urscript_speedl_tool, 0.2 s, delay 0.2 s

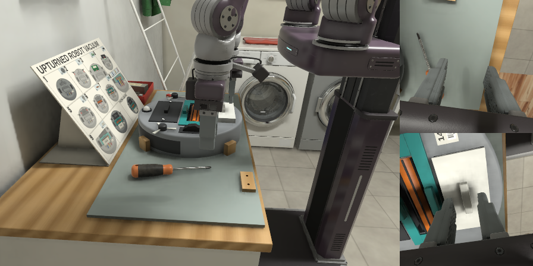R 83 305 832, 1 100 0, 100 -1 -5, 32. L 26 265 504, -1 100 0, -14 0 -99, 52. Base. Camera 436, 1 46 89, 100 -3 0

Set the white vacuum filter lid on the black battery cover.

speedl(in_tool([-0.002, 0.003, 0.011, 0.00, 0.00, 0.00]), a=5) # right
rq_move(167) # right
speedl(in_tool([0.000, -0.002, -0.001, 0.00, 0.00, 0.00]), a=5) # left
rq_move(115) # left
set_base([0.000, 0.000, 0.00])
